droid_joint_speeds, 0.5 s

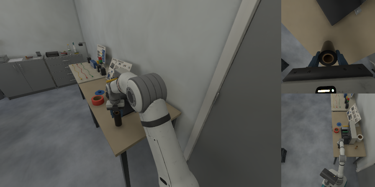R joints -26 31 88 0 60 25, 582 261 103, 0 0 -100, 3 -100 0, 51. Torso joints 383. Base. Head -5 32. Camera 13 143 636, 84 -7 -53, -8 -100 0

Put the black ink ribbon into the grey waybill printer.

[0.00, -0.01, -0.02, 0.00, 0.03, 0.00, 0.58, 0.093, 0.000, 0.000, 0.000, 0.00, 0.00]
